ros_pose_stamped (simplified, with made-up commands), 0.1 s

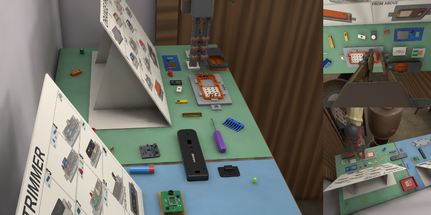R 371 -450 876, 0 2 -100, -22 -97 -1, 20. Base. Camera 839 571 1418, -29 -80 -53, -94 33 2
pose: {position: {x: 0.3712, y: -0.4497, z: 0.8759}, orientation: {x: -0.994, y: 0.113, z: 0.002, w: 0.007}}
gripper: {position: 0.0198}
base: {forward: 0.0000, left: 0.0000, turn_left: 0.000}

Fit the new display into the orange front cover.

pose: {position: {x: 0.3512, y: -0.5154, z: 0.8745}, orientation: {x: -0.994, y: 0.113, z: 0.004, w: 0.001}}
base: {forward: 0.0001, left: 0.0000, turn_left: 0.000}
